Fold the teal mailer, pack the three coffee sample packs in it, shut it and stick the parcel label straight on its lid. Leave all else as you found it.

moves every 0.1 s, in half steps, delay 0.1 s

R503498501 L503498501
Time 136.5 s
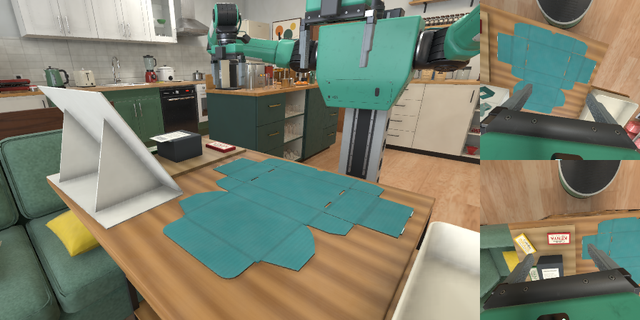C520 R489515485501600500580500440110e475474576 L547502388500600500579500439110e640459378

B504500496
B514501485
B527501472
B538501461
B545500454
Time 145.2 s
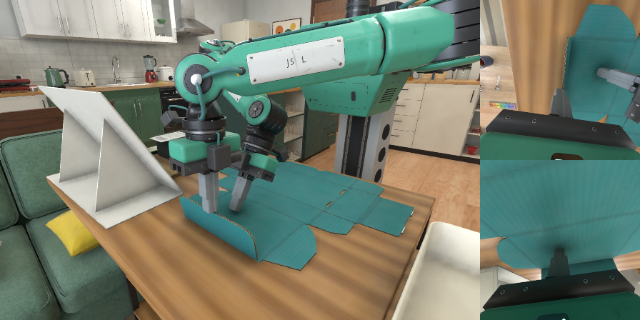C520 R497574369466586463573500432000e479493469 L487559344500600494578504562000e579489354

L562494452479552498500e559476466
L562496454479552498500
L562498454481552498500
L564500457481552498500
L567506469479552498500
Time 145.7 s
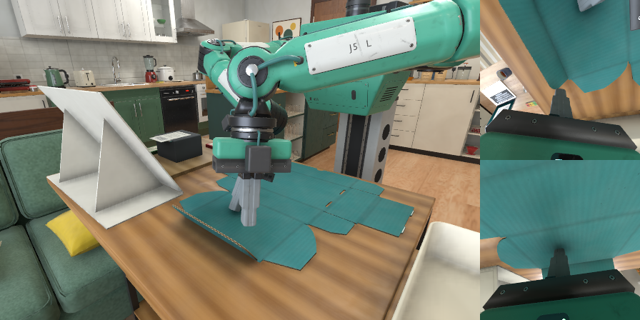C520 R497574369466586463573500432000e480493468 L504557332493597477598511516000e597484344

L570514485480552500500e580494477
L571524501482552499500
L569530510481552498500
L563536513479552498500
L556540512479552498500
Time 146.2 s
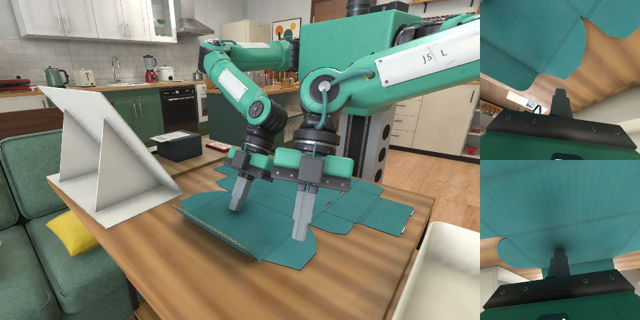C520 R497574369466586463573500432000e479493469 L523563330479592466593508465000e621483338

L539544508481552498500e547512496
L520544504482548499500e526514499
L505528502489528501500
L502510504497510499500
hold
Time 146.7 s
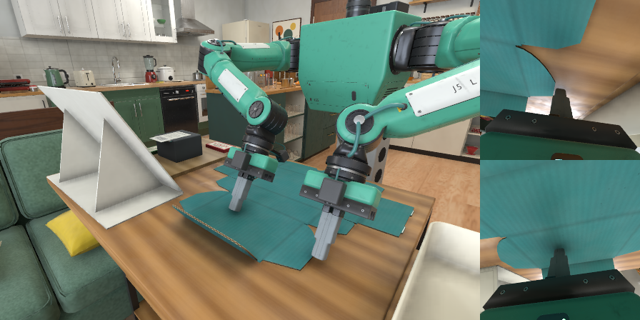C520 R497574369466587463573500432000e479493469 L530573331466586463573500432000e633487337

hold
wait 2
L497500499
L497500497
hold
hold
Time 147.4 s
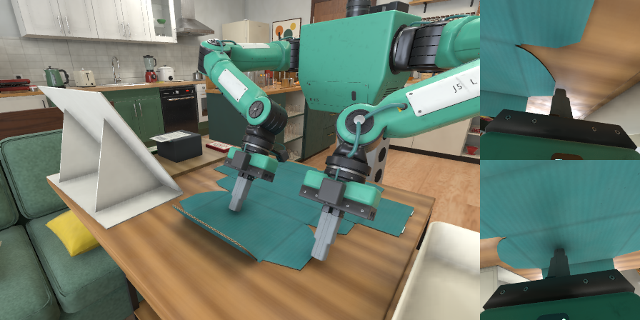C520 R497574369466586463573500432000e479493469 L530573331466587463573500432000e633487337

hold
L503512503
L505522502
L497516508
L489510514
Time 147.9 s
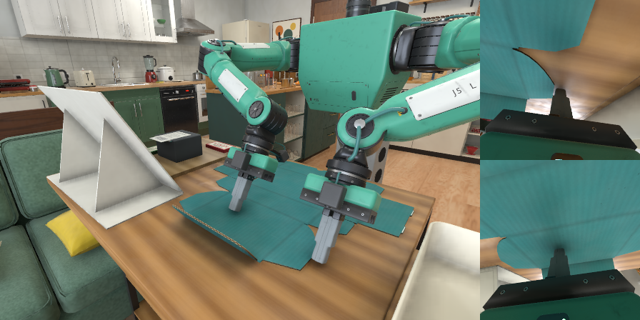C520 R497574369466586463573500432000e480493468 L531574331466586463574500432000e633488337

L487504515
L489498514502500499500
L491488509
L490476511
L487468515e494482501
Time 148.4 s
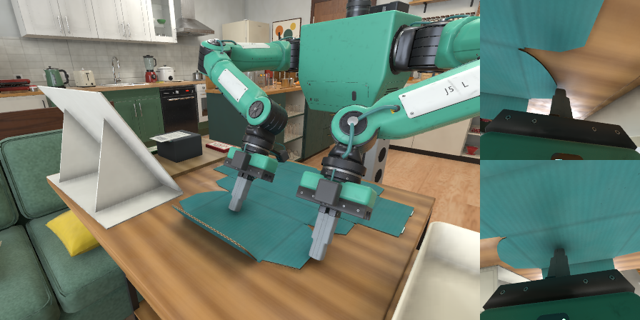C520 R497574369465586464573501432000e479493469 L530572332467587462574499433000e632487337

L482464519
L476464524
L470466531
L461474540
L453486546503504503500
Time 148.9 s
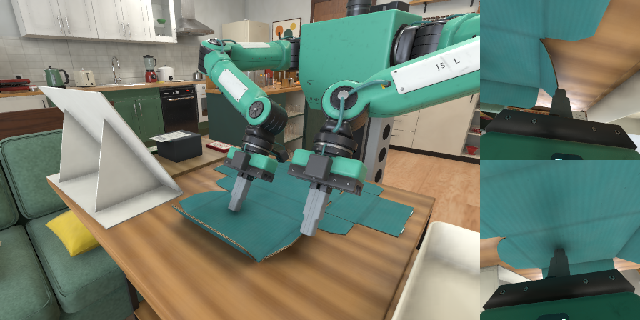C520 R497574369465586463573501432000e479493469 L525563336467586462575499433000e629483338

L448506550511508510500e466506502
L452516544517514518500
L460526538519516522500
R495508504502500499500 L468536530519516522500
R475484518511500491500 L477540522518516520500
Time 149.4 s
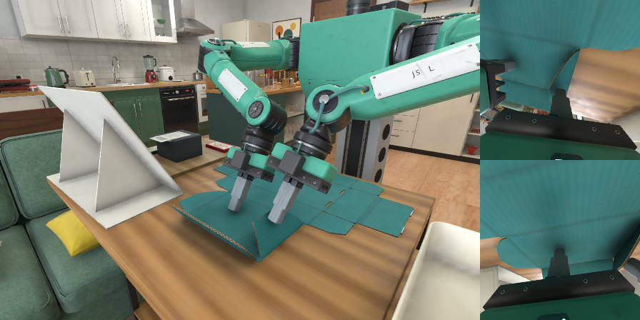C520 R497574369466587463573500432000e479493469 L513568348451584478565519427000e624488338

R451460538521500479500 L486536513516514517500
R430458559524500476500 L495528509509510509500
R422478574524500476500 L501520506
R414494577524500476500
R418504571526500475500 L502518504
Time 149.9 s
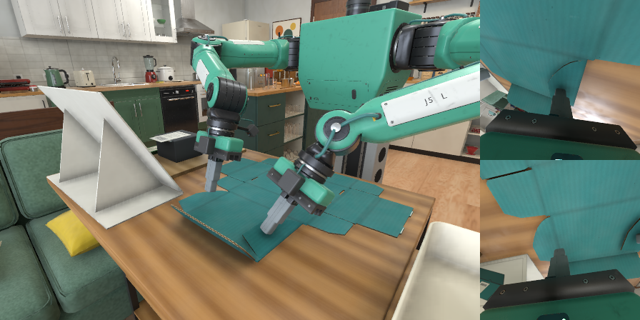C520 R478568383485597483574500432000e470489482 L511572349442581487558529424000e627493337

R436524556527500477500
R458542539525498478500
R481542520516500486500
R495530504
R510514493
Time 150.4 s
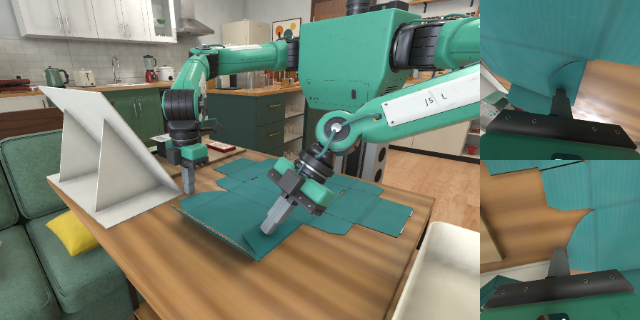C520 R468576392500600500574500432000e470496482 L511572349442581488558530424000e627493337

R516504488
R515500489
R508492494
R509482491
R511472491
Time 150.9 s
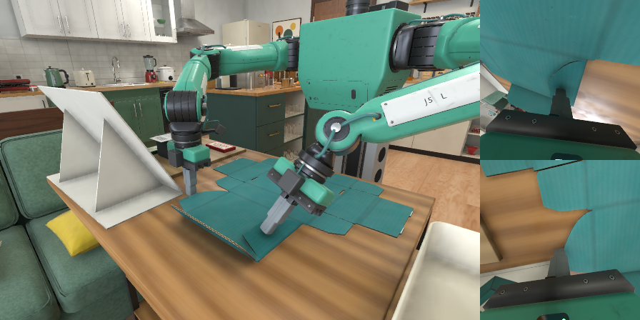C520 R469574391499600501574502432000e470496481 L511572349442581487558529424000e627493337

R516468486
R520464482
R527464477
R535466471
R542476463
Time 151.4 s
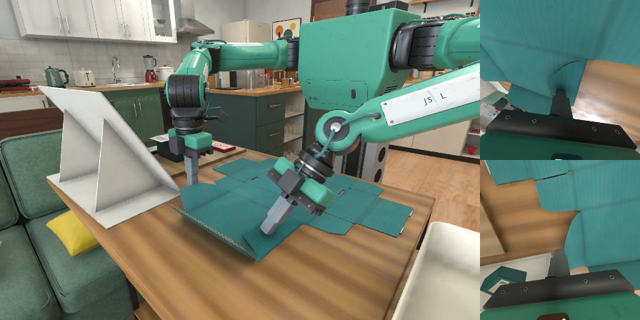C520 R472566388499600501573502432000e471492479 L511572349442581487558529424000e627493337

R549488458497498497500
R550506455489498490500
R544514458480500481500
R539526465476500476500 L503518503501500497500
R533536472476500476500
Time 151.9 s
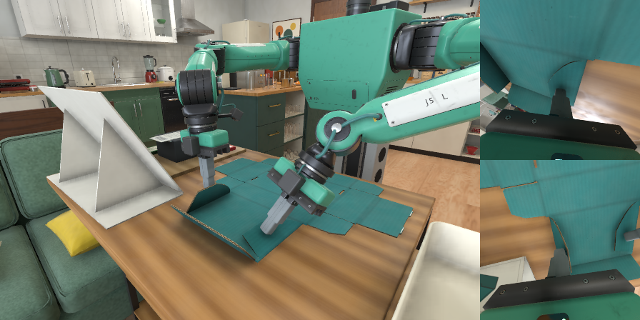C520 R485566376511599490573485434000e475496474 L511572349442580488558530424000e627493337

R524540480478500477500
R513538490482500480500
R505530496488500488500
R500522500
hold
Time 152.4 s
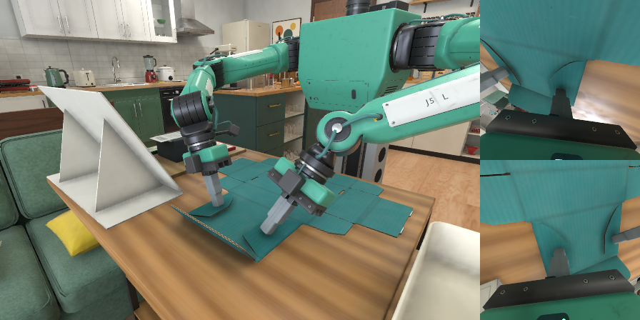C520 R489573373525594477570466437000e473505478 L511572349442580488557530424000e627493337

R499514503
L503518505
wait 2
Le489498501
R499516503e505506496 Le487496501
Re506500495 Le487496501
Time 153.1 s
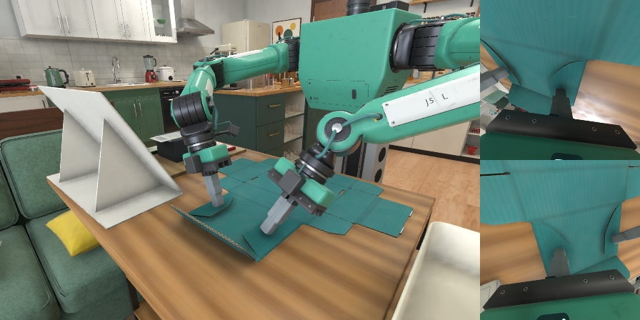C520 R489574373525594476570466437000e473506478 L511572349442580487557530424000e627493337

Re508498494 L502520504e486494502
Re510496493 Le486492502
Re512494492 Le486492502
Re512492492 Le484490503
Re514492491 Le484488503
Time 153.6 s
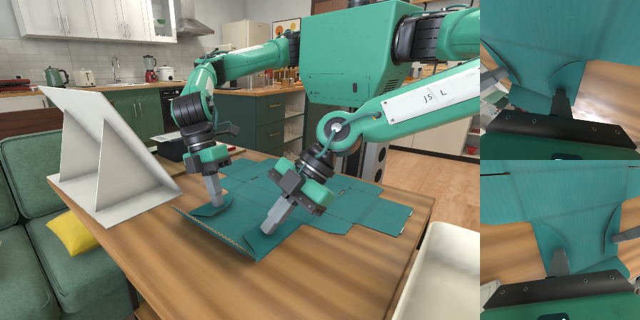C520 R489573373525594476570466437000e475503478 L511572349442580488557530424000e626489338

Re514490491 Le482488504
Re516490491 Le483490506
Re517488490 Le483488506
Re517488490 Le483488506
Re517490490 Le483488506
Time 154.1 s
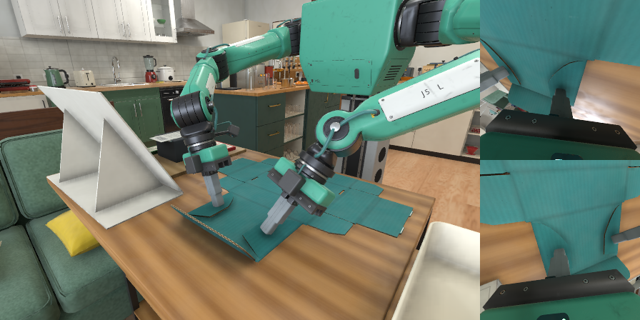C520 R489573373525594476570466437000e478497476 L511572349442580488557530424000e623484339

Re517492490 L502518504e483490506
Re517492490 Le484492508
Re517494490 Le485494507
Re516498491 Le485496507
R499514503e514500491 Le487498506
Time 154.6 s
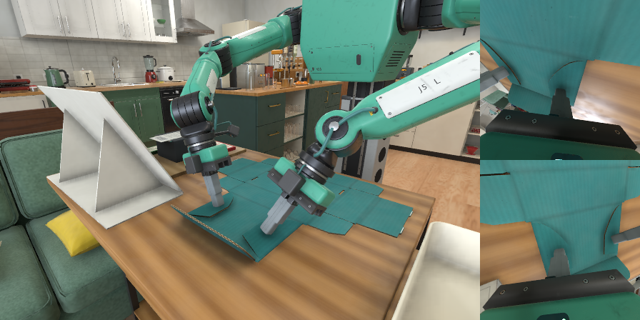C520 R489573373525594476570466437000e481493475 L511572349442580488558530424000e621480340

Re512502492
L502516504
hold
hold
R511484506508500507500
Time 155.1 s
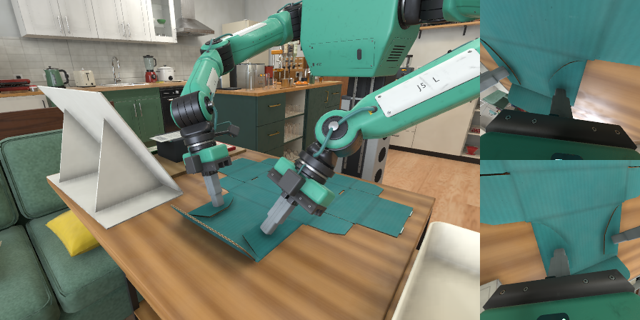C520 R489573373525594477570466437000e481492475 L511572349442580488558530424000e621479340

R529460515514500516500
R554460532515500517500
R567482551516502517500
R573498559516500517500
R571504558516500517500
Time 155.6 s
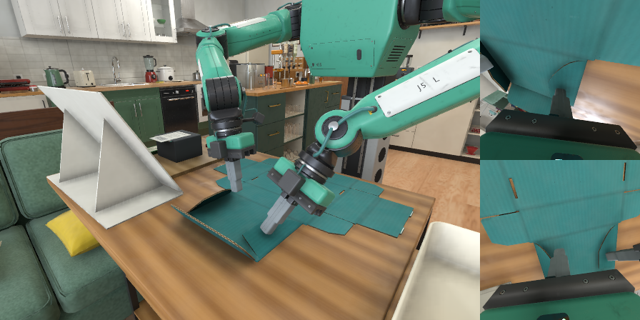C520 R501568381512599488573483433000e478483475 L511572349442581488558530424000e621479340

R557520547516500517500
R538534531516500515500
R520538515510500508500
R505532506 L504512500
R499520503 L517488490
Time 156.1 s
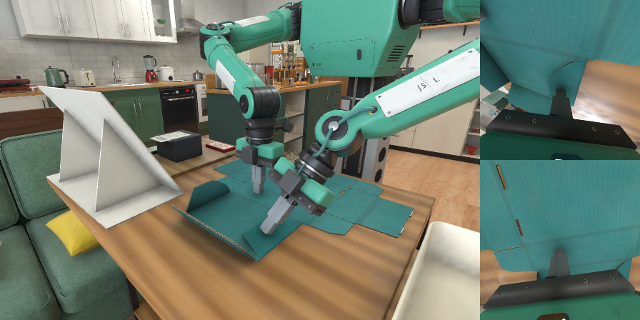C520 R512575390500600500574500433000e481482470 L511572349442581488557530424000e621479340

L535464475
L556458459500500496500
L571470454502498490500e552448489
L583484464506496480500e541446492
L586494482507496468500e524450495
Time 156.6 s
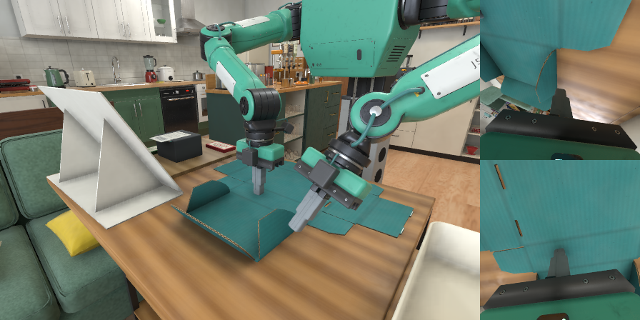C520 R512575390500600500574501433000e481482470 L524565340447584489560528425000e631471338

L589502512509496463500e514462498
L589508536510494460500e506478499
L587512546510494460500e509498500
L581516546510494460500e509512500
L561532536510494460500
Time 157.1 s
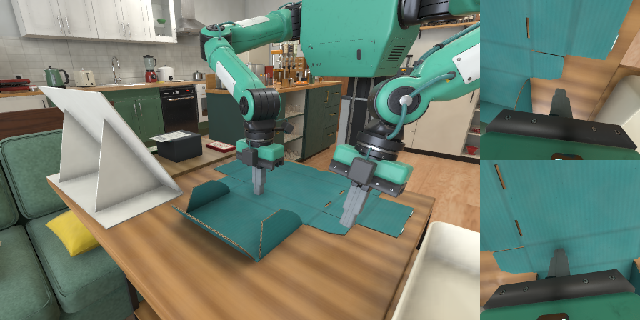C520 R512575390500600500574500433000e481482470 L548567346478597495570512430000e638463337

L536546521508496461500
L516534510504498476500
hold
L502500504501498497500
hold
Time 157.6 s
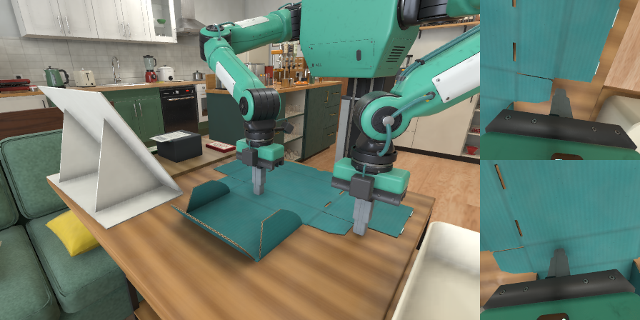C520 R512575390500600500574500433000e481482470 L555574350499600500574500433000e632466337

hold
L496510502
L493518503
L489514509
L483508515
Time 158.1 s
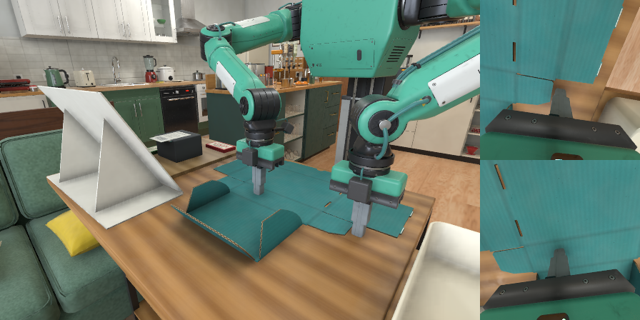C520 R512575390500600500574500433000e481482470 L555576350500600500574500433000e630467338

L482502517501502502500
L484492514501504502500
L491480509
L490468511e496484500
L485462516
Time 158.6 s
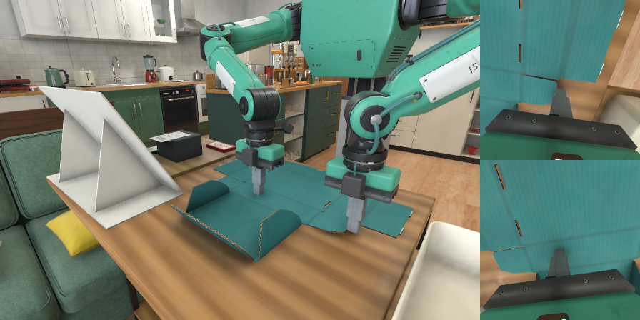C520 R512575390500600501574501433000e481482470 L553573352501600499573499432000e629467338

L479458521
L471458529
L464460536
L455470545
L447486553504500505500e450496506
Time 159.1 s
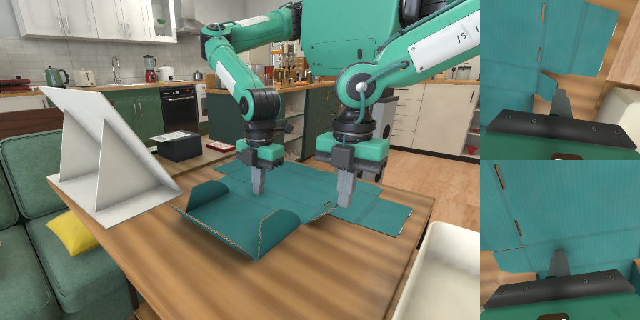C520 R512575390499600500574501433000e481482470 L546561358501600499573499432000e624461338

L445508552509500511500e460512505
Re504506498 L449522548518500520500
L463536539522500525500
R500508504 L470542529522500525500
R487484515 L481544520522500523500
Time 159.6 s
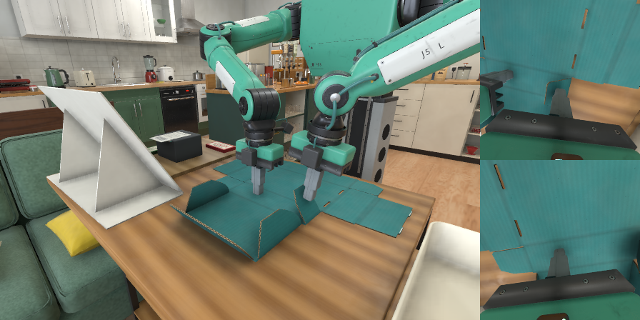C520 R512575390500600500574501433000e481482470 L535567369486598513572519433000e620465338

R471458529 L488538512518500520500
R453456546 L496528506510500513500
R441474562 L503518505
R432490568 L502516504
R430496568
